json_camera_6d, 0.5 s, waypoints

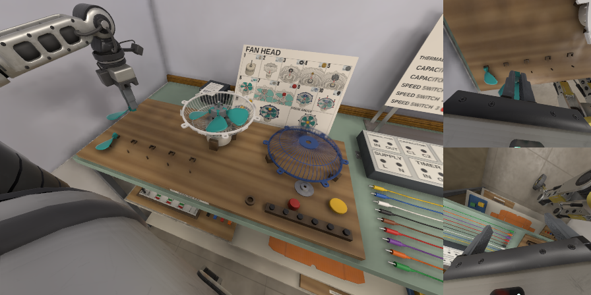R 398 246 68, 0 68 73, -96 22 -20, 110. L -283 -138 523, 0 68 73, 74 50 -46, 10. Base. Head 32 47. Camera 476, 0 -68 -73
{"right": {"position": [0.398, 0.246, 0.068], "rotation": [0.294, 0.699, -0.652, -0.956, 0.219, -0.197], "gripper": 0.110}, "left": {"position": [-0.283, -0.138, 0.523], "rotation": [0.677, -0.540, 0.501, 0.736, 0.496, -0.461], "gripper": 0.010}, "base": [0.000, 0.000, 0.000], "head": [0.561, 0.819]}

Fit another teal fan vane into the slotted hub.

{"right": {"position": [0.397, 0.246, 0.068], "rotation": [0.294, 0.699, -0.651, -0.956, 0.218, -0.197], "gripper": 0.110}, "left": {"position": [-0.184, -0.153, 0.523], "rotation": [0.990, -0.102, 0.098, 0.141, 0.723, -0.676], "gripper": 0.000}, "base": [0.000, 0.000, 0.000], "head": [0.561, 0.819]}
